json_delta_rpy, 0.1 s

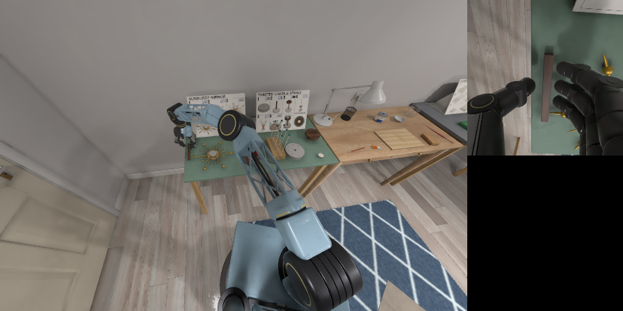R 671 689 831, 0 0 -100, 33 -94 0, 28, tips 0 -27 175, 30 24 178, 0 24 178, -30 24 178. Base. Camera -6 248 1666, 61 9 -79, 18 -98 2

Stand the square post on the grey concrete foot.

{"arm": {"position": {"x": -0.2, "y": -0.2, "z": -1.4}}}
